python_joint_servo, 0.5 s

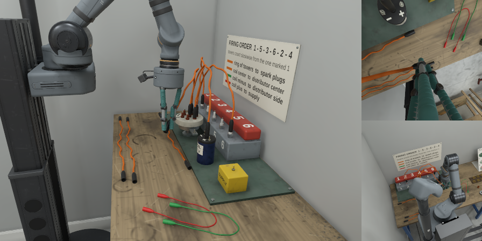R joints 73 -65 33 127 -20 27 -21, 381 -216 177, -6 -8 -100, 31 -95 6, 20. Torso joints 937. Base. Camera 174 -991 515, 29 88 -37, 95 -31 3
arm.servo_j([1.279, -1.138, 0.568, 2.225, -0.342, 0.468, -0.364])
arm.gripper.move(0.020)
torso.move(0.937)
base.move(0.000, 0.000, 0.000)

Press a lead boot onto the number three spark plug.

arm.servo_j([1.221, -1.068, 0.278, 2.101, -0.045, 0.837, -0.964])
arm.gripper.move(0.010)
